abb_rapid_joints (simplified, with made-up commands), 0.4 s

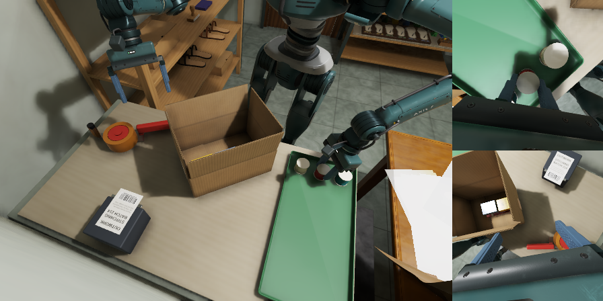R joints 73 18 -51 62 71 -89 -30, 628 -97 276, 18 36 -91, 90 -44 0, 110. L joints 78 82 -117 114 70 -44 3, 345 373 49, 17 -12 -98, -58 -81 0, 41. Torso joints 474. Base. Camera 833 405 682, -42 -41 -81, -69 73 -1
T_ROB_R: MoveAbsJ [73.3,18.1,-51.0,61.6,70.5,-89.2,-29.8], v10, fine, tool0;
T_ROB_R: g_MoveTo 109.7;
T_ROB_L: MoveAbsJ [77.7,82.2,-116.7,113.8,69.6,-43.9,2.8], v10, fine, tool0;
T_ROB_L: g_MoveTo 41.0;
Set_torso [473.6];
Set_base [0.0,0.0,0.0];

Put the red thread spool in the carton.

T_ROB_R: MoveAbsJ [73.3,18.0,-51.0,61.3,70.5,-89.1,-29.9], v10, fine, tool0;
T_ROB_L: MoveAbsJ [86.6,86.9,-105.9,123.0,79.3,-61.7,-3.5], v300, fine, tool0;
T_ROB_L: g_MoveTo 37.0;
Set_base [-0.2,0.0,0.0];
